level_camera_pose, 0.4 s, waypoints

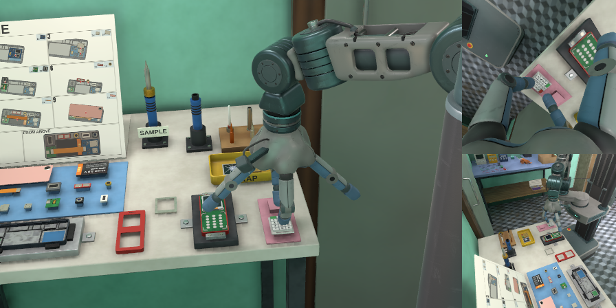R 59 650 885, 0 100 0, -8 0 100, 29, tips 0 -24 158, 123 0 139, 0 24 157, -124 0 139. Base. Camera 705, -2 52 85, 100 4 0
R515662471500600500492500600029t500500500i500500500m500500500r500500500 B500500500

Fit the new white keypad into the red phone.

R515664472500600500492500600030t500499500i501500499m500501500r499500500
